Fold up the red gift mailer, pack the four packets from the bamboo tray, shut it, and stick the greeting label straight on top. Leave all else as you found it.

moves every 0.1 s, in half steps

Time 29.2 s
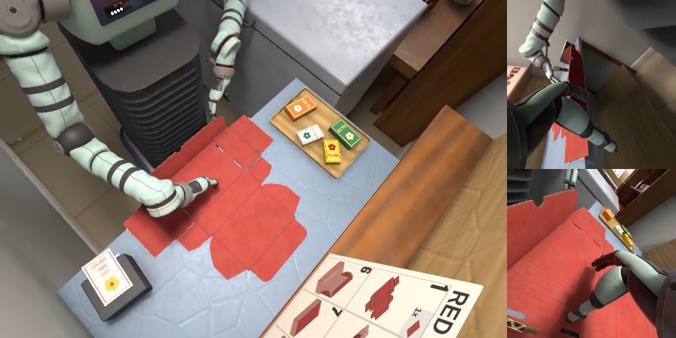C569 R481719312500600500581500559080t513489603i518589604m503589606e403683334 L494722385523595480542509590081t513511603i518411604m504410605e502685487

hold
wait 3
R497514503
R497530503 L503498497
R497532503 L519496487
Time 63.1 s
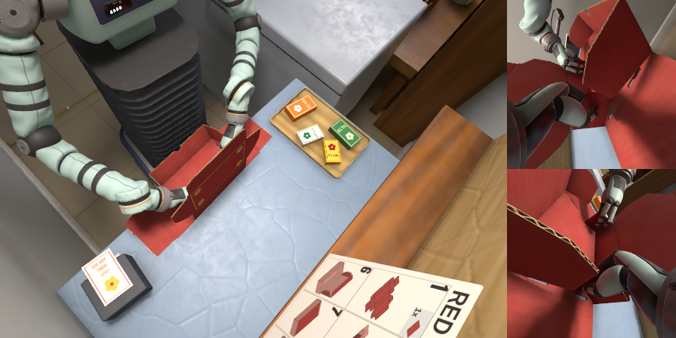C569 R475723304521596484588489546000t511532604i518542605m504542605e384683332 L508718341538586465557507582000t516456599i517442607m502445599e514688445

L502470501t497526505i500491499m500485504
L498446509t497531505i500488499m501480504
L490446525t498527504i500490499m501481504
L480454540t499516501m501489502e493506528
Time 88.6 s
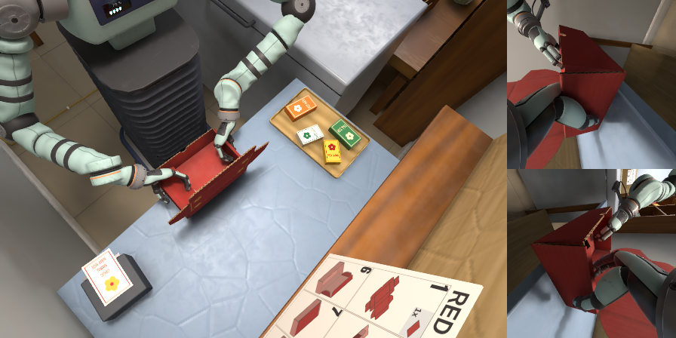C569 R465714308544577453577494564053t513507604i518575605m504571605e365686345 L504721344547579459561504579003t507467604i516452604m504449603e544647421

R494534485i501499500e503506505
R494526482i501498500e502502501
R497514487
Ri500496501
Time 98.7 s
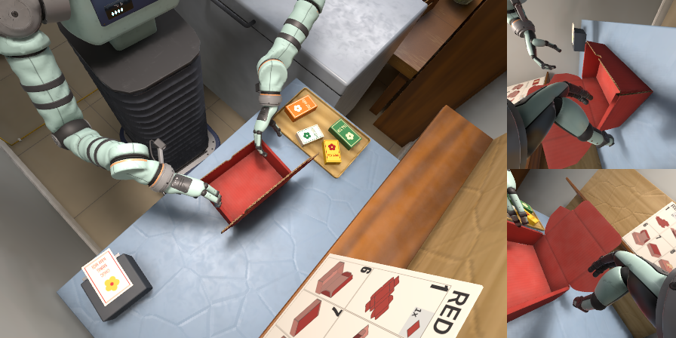C569 R489683298535593488588463471051t512508604i518572605m503572605e398688341 L532701346547578458561506579072t513503604i518419605m504418605e555634441

Le483576540
L497498500e475582537
Le468586533
Le460590530
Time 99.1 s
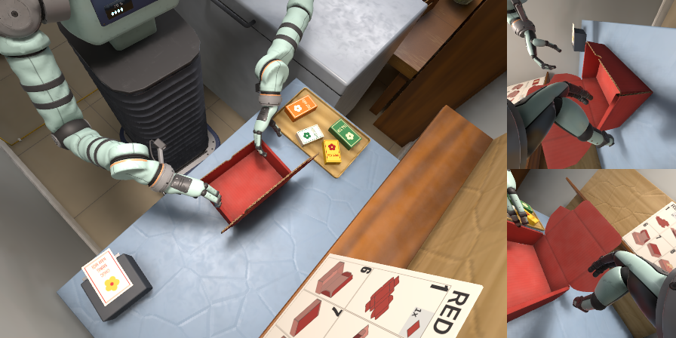C569 R488683298535593488588463471051t512508604i518572605m503572605e398688341 L532701346547578458561506579072t513503604i518419605m504418605e550651449

Le449594525
Le434598518
L498496499e420600510
Le404598497
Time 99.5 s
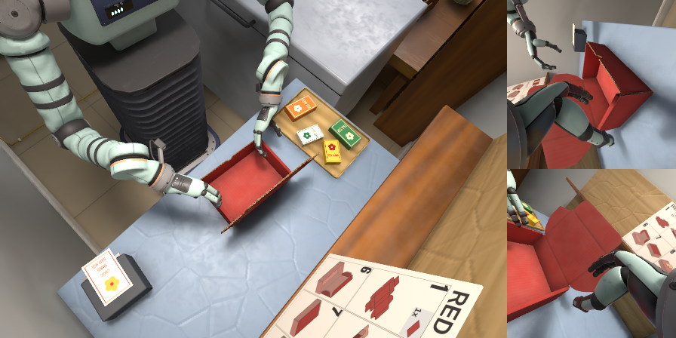C569 R488683298535593488588463471051t512508604i518572605m503572605e398688341 L532701346546578458561506579072t513503604i518419605m504418605e536672454

Le389594485
L500496500e377584470
L499496502e406556470
L497498500e457522483
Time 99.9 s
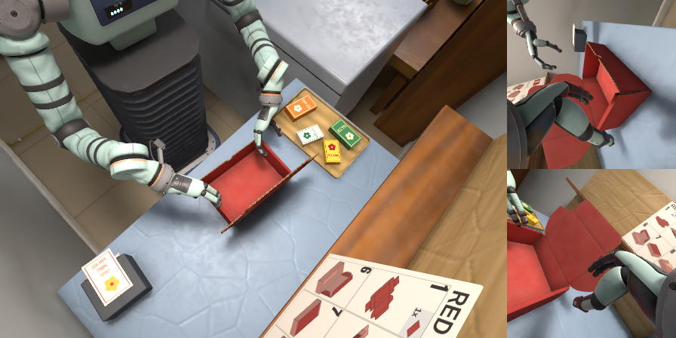C569 R488683298535593488588463471051t512508604i518572605m503572605e398688341 L532702346546578458561507579072t513503604i518419605m504418605e513688449

hold
hold
hold
L505490522499486507500
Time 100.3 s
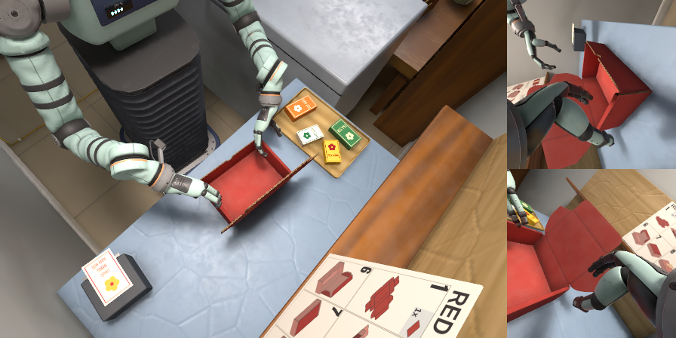C569 R489683298535593488588463471051t512508604i518572605m503572605e398688341 L533702346547578458561506579072t513503604i518419605m504418605e512689449

L512488546500472516500
R497496503 L514490555502470517500
L519492556502470517500
L520492558502468517500e471510526
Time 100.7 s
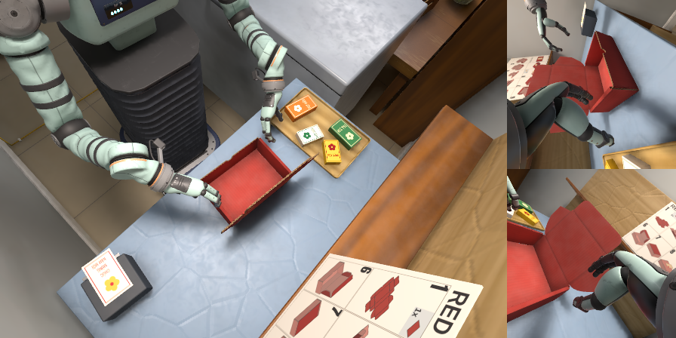C569 R488683298535593488588463471051t512508604i518572605m503572605e398688341 L537700359544584470538513592072t513503604i518419605m504418605e507691456

L520492558500468516500e468510523
L520492558500468516500e474508523
L520492558502468517500e478506521
L522492556502470517500e481504518
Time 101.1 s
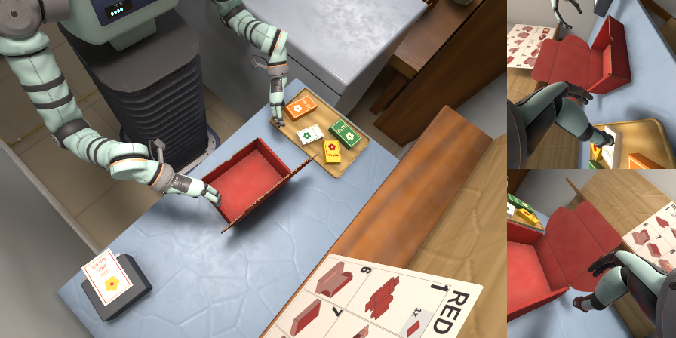C569 R488683298535593488588463471051t512508604i518572605m503572605e398688341 L541699372539590481513516598072t513503604i518419605m504418605e501693461

L522492556502470517500
L520494558501468518500
L520494558502468517500
L520492558502468517500
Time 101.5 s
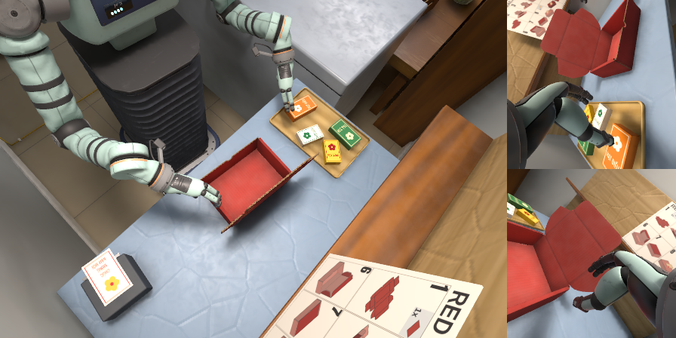C569 R488683298535593488588463471051t512508604i518572605m503572605e398688341 L546698385529595490487515598072t513503604i518419605m504418605e497693466

L520492558502468517500
L520492558502470517500
L522492559502470517500e492500509
L522494559502468517500e492500507
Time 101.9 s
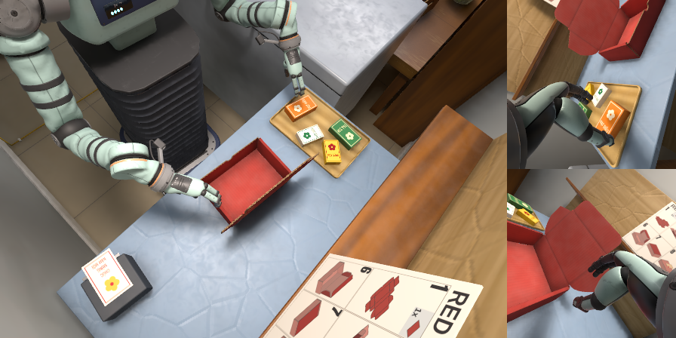C569 R488683298535593488588463471051t512508604i518572605m503572605e398688341 L550697398518598496462511592072t513503604i518419605m504418605e495693469

L520494558502468517500e498500509
L520492558502470517500e504498511
L522492559502470517500
L522494556503470515500
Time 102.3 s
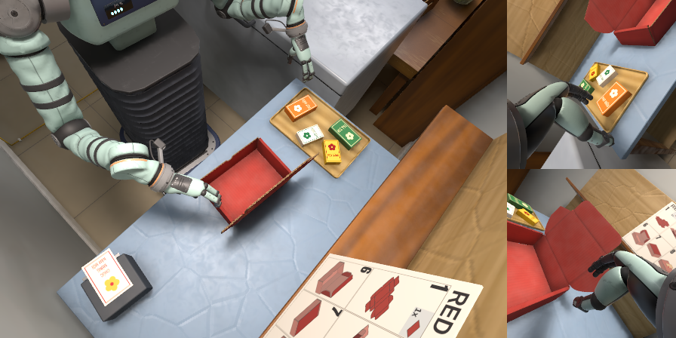C569 R488683298535593488588463471051t512508604i518572605m503572605e398688341 L555696411505600499441504580072t513503604i518419605m504418605e496693472

L518494548501474514500
L509494530501484508500
hold
hold
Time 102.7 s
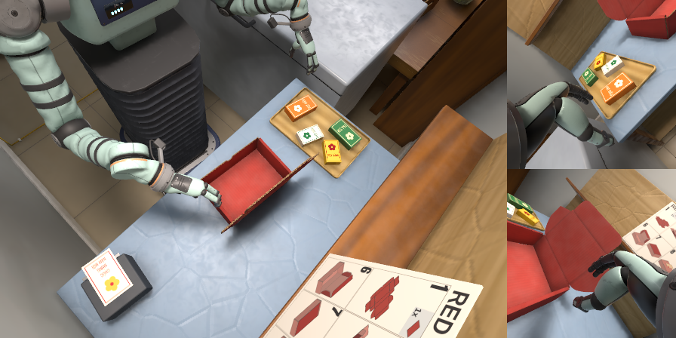C569 R488683298535593488588463471051t512508604i518572605m503572605e398688341 L557696416500600500433500574072t513503604i518419605m504418605e497692474

hold
hold
hold
L497496503
L496496505
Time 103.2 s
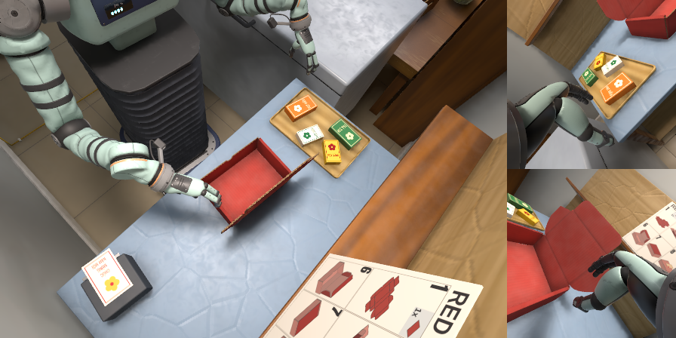C569 R488683298535593488588463471051t512508604i518572605m503572605e398688341 L557696417500600500433500574072t513503604i518419605m504418605e497692474

hold
hold
hold
B502502494
B508506479
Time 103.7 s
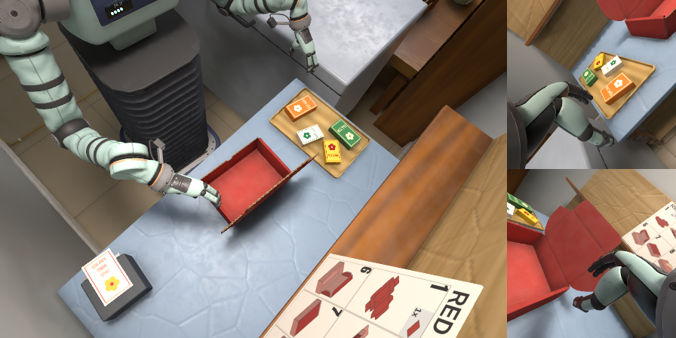C569 R488683298535593488588463471051t512508604i518572605m503572605e398688341 L557695416500600500434500575072t513503604i518419605m504418605e497692474

B515511462
B519514453
B519513454
B514510465
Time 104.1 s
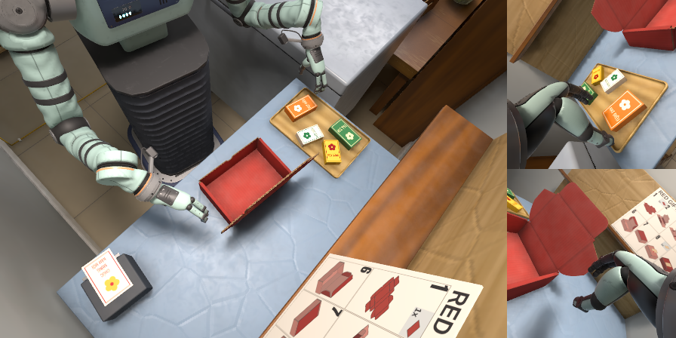C569 R481684288533593484584463460051t512508604i518572605m503572605e397688343 L564696397499600500444499583072t513503604i518419605m504418605e512692462

B507505483
hold
hold
hold
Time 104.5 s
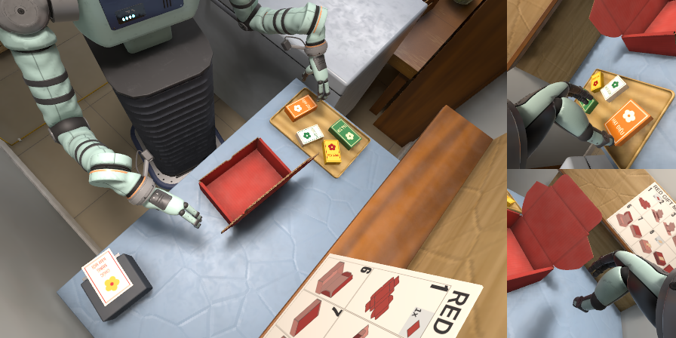C569 R478683286533593482582463457051t512508604i518572605m503572605e396688344 L565695392500600500446500584072t513503604i518419605m504418605e515692459

hold
hold
hold
hold
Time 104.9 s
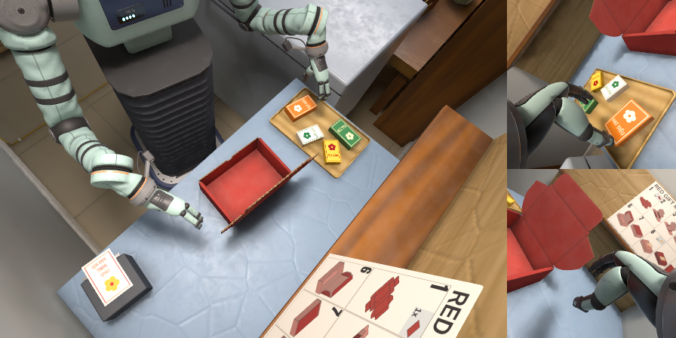C569 R479684286533593483582463457051t512508604i518572605m503572605e397688343 L565696392500600500446500584072t513503604i518419605m504418605e515692459

hold
R497502501e488500489 L497500501e516494521
R500518500e462502465 L500516500e551480564
R500534500e446508449 L502532501e576470589
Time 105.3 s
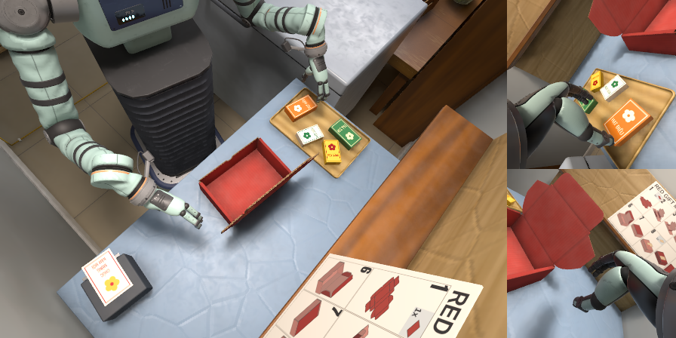C569 R478686286533593482582463457051t512507604i518572605m503572605e392688340 L565697392500600501446500584072t513503604i518419605m504418605e520690466

R500538500e448512445 L499538502e581462585
R497532501e454508447 L497532501e578452570
R497514501e462492453 L497518501e571438554
Re473480466 L499500502e551436536
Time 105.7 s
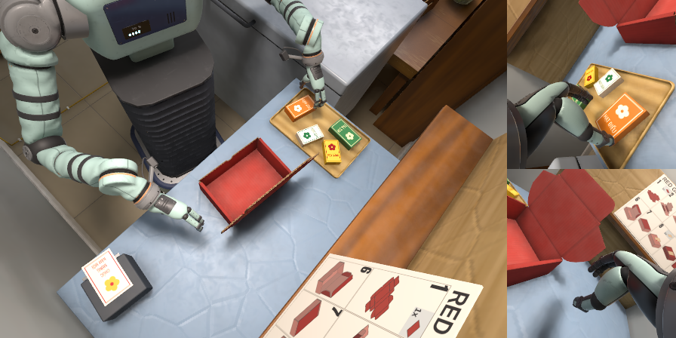C569 R479693286532593482582463457051t512507604i518572605m503572605e382689329 L565705392500600501446499584072t513503604i518419605m504418605e537680481

R496492502 L498492503e523462516
Le505490503
hold
hold
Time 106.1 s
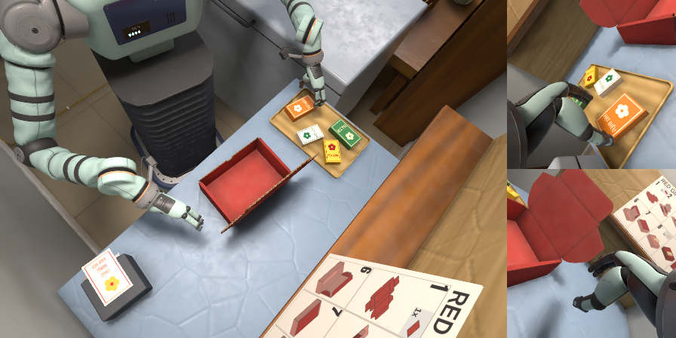C569 R478692286533593482582463457051t512507604i518572605m503572605e381687327 L565705392500600500446500584072t513503604i518419605m504418605e540675483

E505499
E526495
E556490
E583485
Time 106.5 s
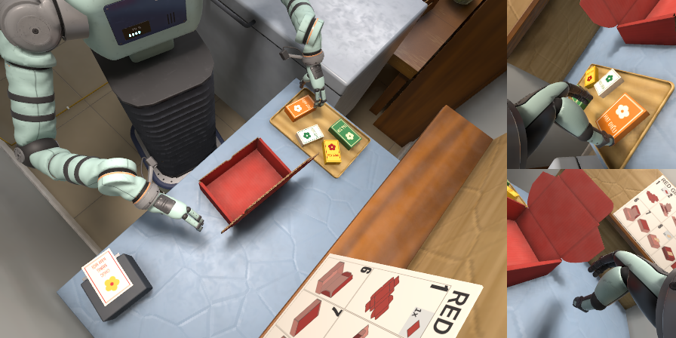C569 R478692286533593483582463457051t512507604i518572605m503572605e381687327 L565705392500600500446500584072t513503604i518419605m504418605e540675483

E593484
E582486
E553491
hold
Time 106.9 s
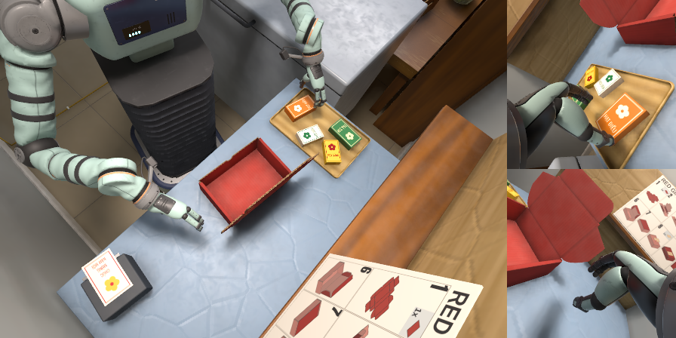C569 R478693286533593483582463457051t512507604i518572605m503572605e381687327 L565705392500600500446500584072t513503604i518419605m504418605e540675483

hold
hold
hold
hold
hold
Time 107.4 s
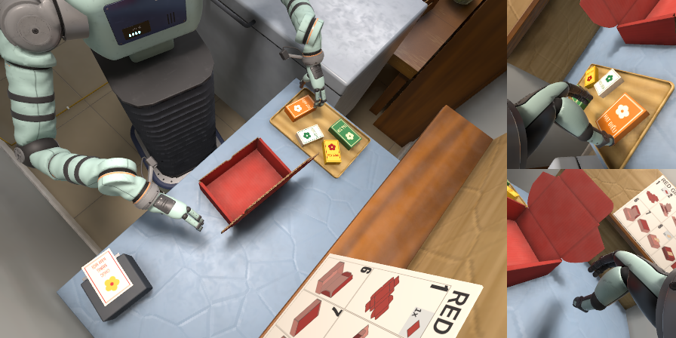C569 R478693286533593483582463457051t512507604i518572605m503572605e381687327 L565705392500600500446500584072t513503604i518419605m504418605e540675483

L490522495
L482544490
L486546492500498500500
L492542498
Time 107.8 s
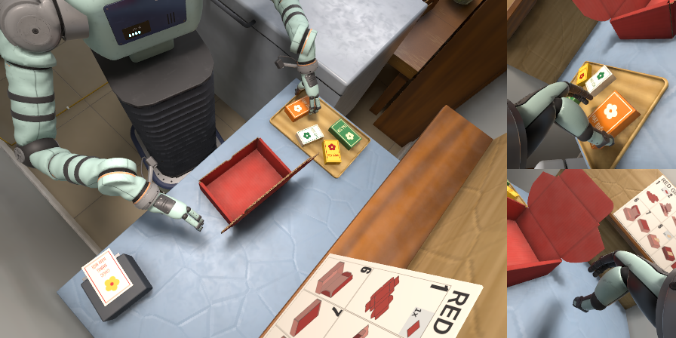C569 R478693286533593483582463457051t512507604i518572605m503572605e381687327 L563714390500600500446500584072t513503604i518419605m504418605e536679482

L496540500
L498534501
R498498501 L498518501
hold
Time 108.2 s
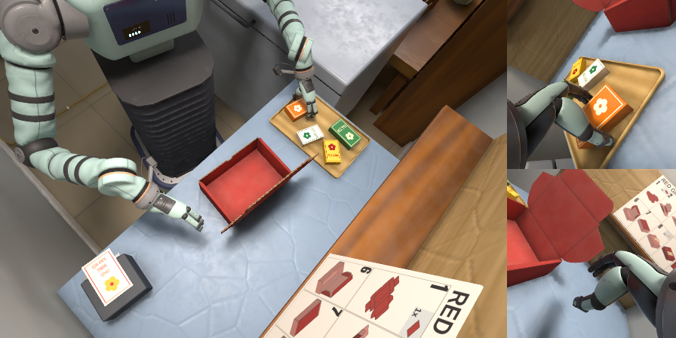C569 R478693286533593483582463457051t512507604i518572605m503572605e381687327 L563720391500600500445500584072t513503604i518419605m504418605e533682482

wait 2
Lt500493500i500506500m500505500
hold
Lt500494500i500506500m500505500
Lt500494500i500506500m500505500
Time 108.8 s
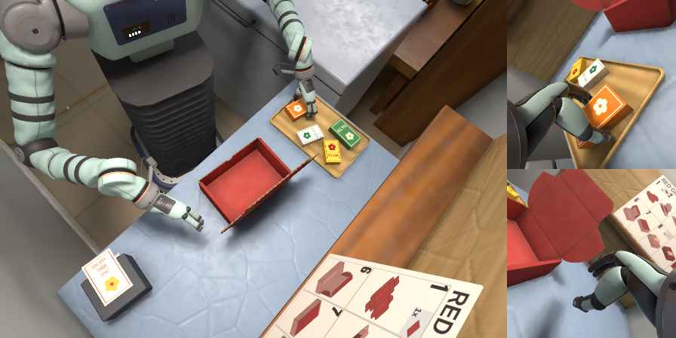C569 R478693286533593483582463457051t512507604i518572605m503572605e381687327 L563720391500600500445500584061t513496604i518424605m504423605e533682482

Lt500494500i500506500m500505500
Lt500494500i500506500m500505500
Lt499500500i500501500m500505500
L498498501m500505500
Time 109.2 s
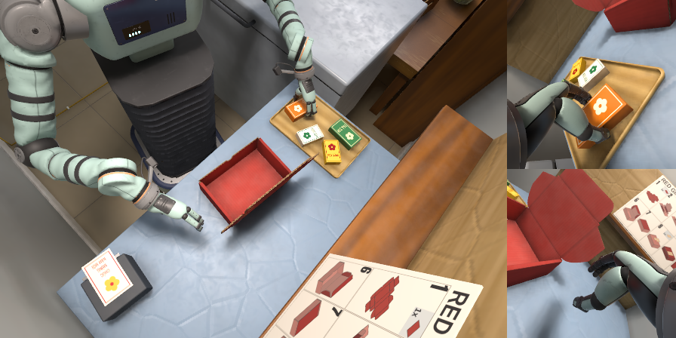C569 R478693286533593483582463457051t512507604i518572605m503572605e381687327 L563720390500600500445500584053t513494604i518428605m504429605e533682482

Lt500497500i500502500m500501500
Lt501490500i500505500
Lt501484499i500509500m500502500
Lt501484499i500509500m500504500
Li500510499m500505499
hold
L498482501
L498456501
